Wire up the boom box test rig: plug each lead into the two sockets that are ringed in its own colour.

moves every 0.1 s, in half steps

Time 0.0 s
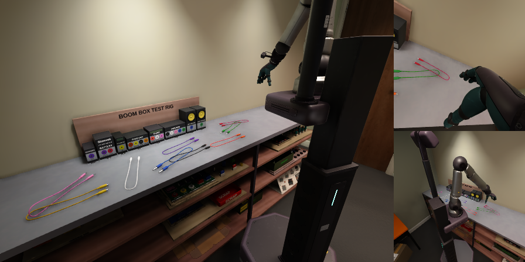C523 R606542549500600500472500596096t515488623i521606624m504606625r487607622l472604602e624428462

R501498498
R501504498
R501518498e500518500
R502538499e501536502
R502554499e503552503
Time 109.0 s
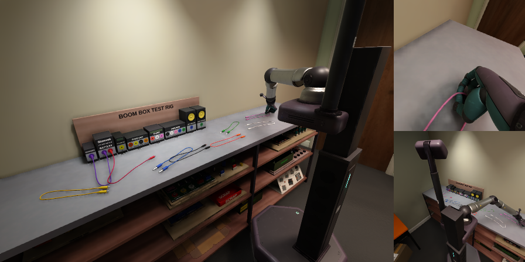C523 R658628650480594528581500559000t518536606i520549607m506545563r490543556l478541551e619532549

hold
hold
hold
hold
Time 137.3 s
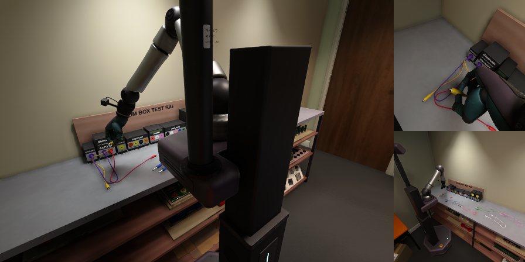C523 R401588432503591458418526550000t518535606i519556608m506545562r490543555l478542551e483470435

R514488564494588492500
R512494561494588492500t502517490i503484489
R511502561493588494500i503485490
R510512556493588494500
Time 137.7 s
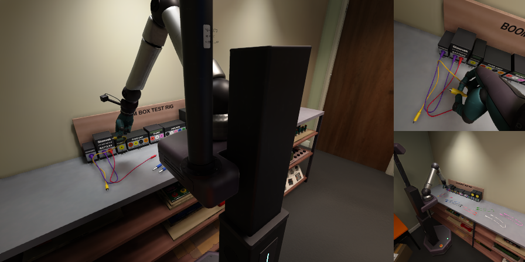C523 R402588442484589457454532583000t518536606i519556608m506545562r490543555l478542551e474463421

R511524553493588496500t503520488i504482487
R510534548490588497500t504522486i504479485
R511546544490588499500t504524483i505477482
R509554542490588499500t504527481i506476480
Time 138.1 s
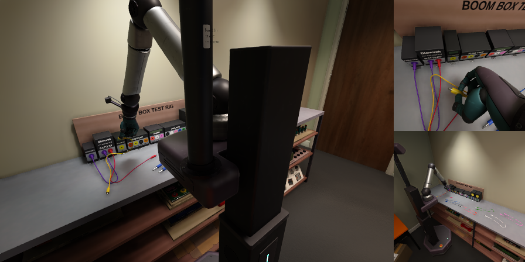C523 R402594451465587465501538593000t518536606i519556608m506545562r490543555l478542551e461465409

R509556542492588500500t504528479i506475478
R507556541491588502500
R507556541493588504500
R505560543493588504500
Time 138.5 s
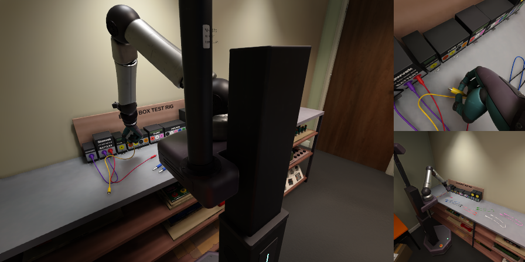C523 R403603459450585482545543578000t518536606i519556608m506545562r490543555l478542551e446476399

R500566546492586506500e428596466
R487570546495574505500e436602483
R477574548497552503500e449602503
R470566542499530502500e463590513
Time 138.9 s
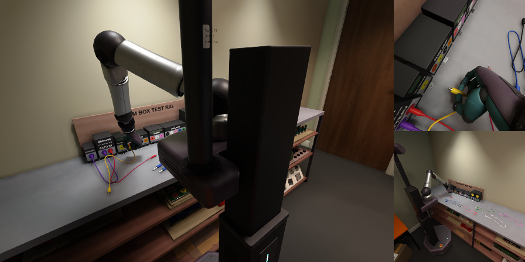C523 R400615467445583501571546553000t518536606i519556608m506545562r490543555l478542551e435492396

R473554532e477570517
R480534520t504525481i506475479e486546513
R491516510t504522485i505478483m500501499r500501499l500500499e494524509
Rt503518489i504482487m500501498r500501498l500501499e497510503
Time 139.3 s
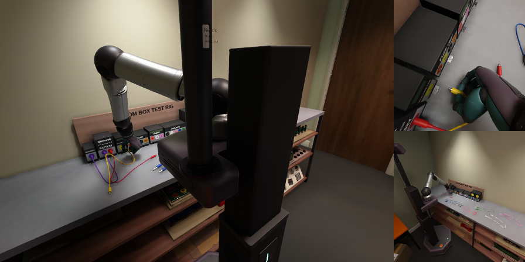C523 R396621471445583503573546551000t518536606i519556608m506545562r490543555l478542550e432501398

Rt502514492i503485490
Rt502513492i503486491m501500500r499500500
Rm500500501l500499501
hold
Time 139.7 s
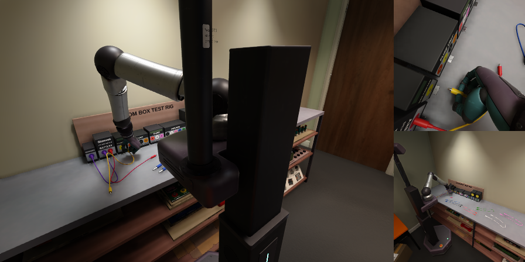C523 R396621471445583503572546551000t518535606i519556608m507546561r489544555l477542550e432502398

hold
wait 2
R493498504
R481496507498500499500
R474496512
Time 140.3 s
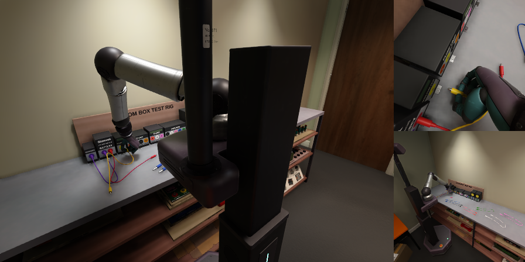C523 R394621472445583503573547551000t518535606i519556608m506546561r489544555l477542550e432502398

R474496512
R474496512498500499500
R474496512
R481496507
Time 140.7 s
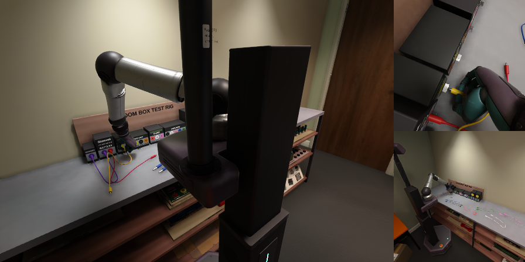C523 R389621474445584502573547550000t518535606i519556608m506546561r489544555l477542550e431505399

hold
hold
hold
R499498502498498499500
R498498506
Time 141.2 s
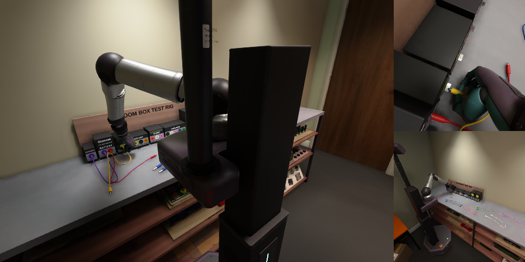C523 R388621474445584501573547550000t518535606i519556608m506546561r489544555l477542550e431506400

R498498508
R500498508
R498498508
R495498509498500499500
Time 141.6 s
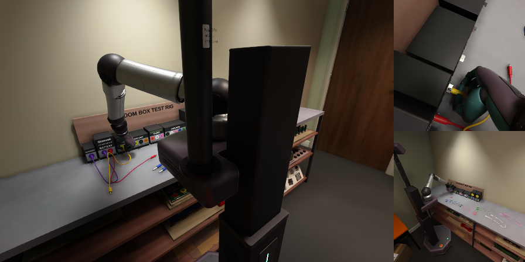C523 R387621476446584500573547550000t518535606i519556608m506546561r489544555l477542550e431507401

R495498509497506497500
R495496509495510497500
R494494509495512497500t503517491i504484489m500499501r500500501
R493494511497512497500t503519489i504482487
